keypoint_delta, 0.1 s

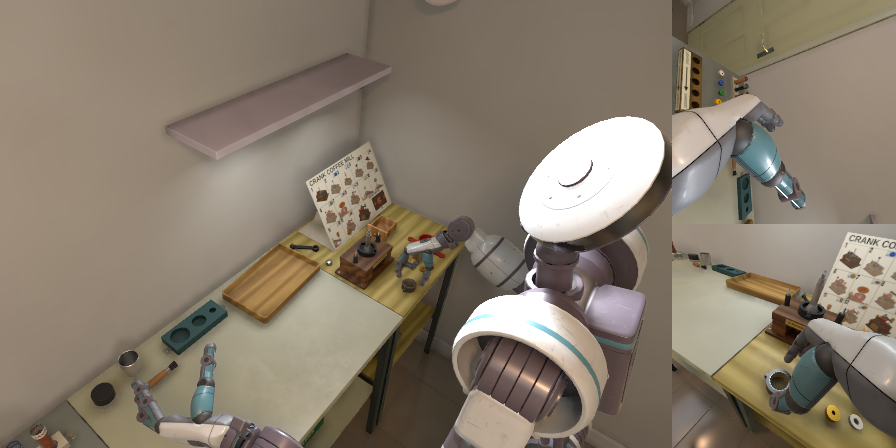R 318 1152 1134, -16 92 -34, -90 0 43, 41, tips 21 16 153, 21 100 155, 8 55 93. L -266 750 476, -40 -11 91, 87 -36 34, 119, tips 21 14 152, 30 -130 154, 6 -130 154. Base. Camera 2001, 3 63 78, 100 -4 0

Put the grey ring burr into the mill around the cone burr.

R497518497497500502505500498t500500500i500500500m500500499 L500500500 B500500500
